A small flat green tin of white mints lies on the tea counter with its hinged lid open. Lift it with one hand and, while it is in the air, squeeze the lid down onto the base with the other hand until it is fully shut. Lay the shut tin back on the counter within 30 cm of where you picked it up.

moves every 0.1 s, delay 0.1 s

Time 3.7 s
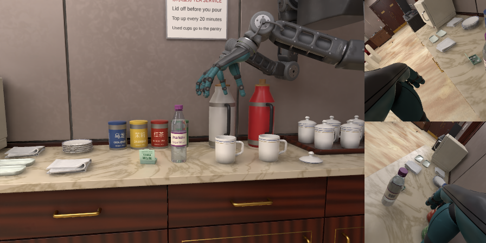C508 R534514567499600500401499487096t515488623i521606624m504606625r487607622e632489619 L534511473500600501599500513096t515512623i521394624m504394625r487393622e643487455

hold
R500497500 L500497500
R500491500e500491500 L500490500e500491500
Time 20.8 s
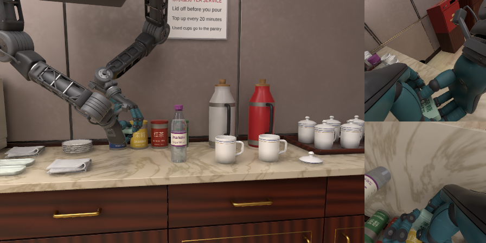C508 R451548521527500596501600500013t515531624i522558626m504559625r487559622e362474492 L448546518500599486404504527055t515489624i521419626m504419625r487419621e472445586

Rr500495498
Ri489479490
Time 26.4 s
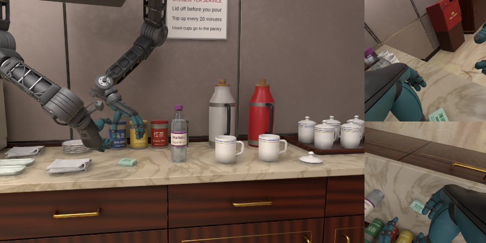C508 R441543485527500596501600500048t514515624i521578625m504578625r487578622e357474476 L448553519500599486404504527084t515503624i521404625m504404625r487404621e470448584

hold
L500500500
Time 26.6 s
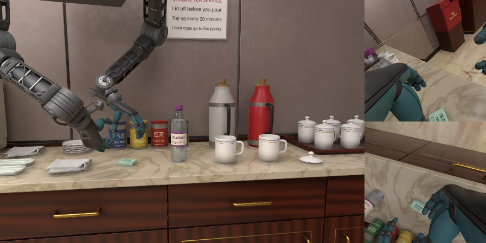C508 R441543485527500596501600500048t514515624i521578625m504578625r487578622e357474476 L448553519500599486404504527084t515503624i521404625m504404625r487404621e470448584

hold
hold
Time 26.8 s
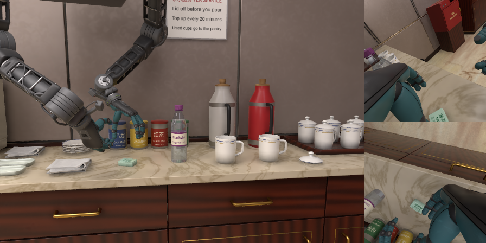C508 R441543485527500596501600500048t514515624i521578625m504578625r487578622e357474476 L448553519500599486404504527084t515503624i521404625m504404625r487404621e470448584

hold
hold
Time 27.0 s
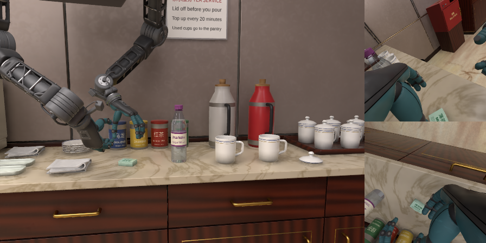C508 R441543485527500596501600500048t514515624i521578625m504578625r487578622e357474476 L448553519500599486404504527084t515503624i521404625m504404625r487404621e470448584

hold
hold
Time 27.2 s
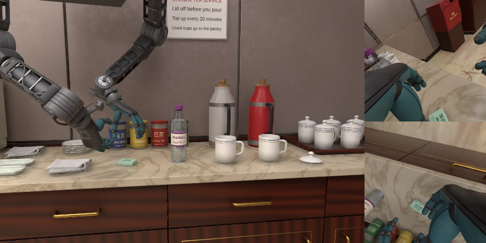C508 R441543485527500596501600500048t514515624i521578625m504578625r487578622e357474476 L448553519500599486404504527084t515503624i521404625m504404625r487404621e470448584

done
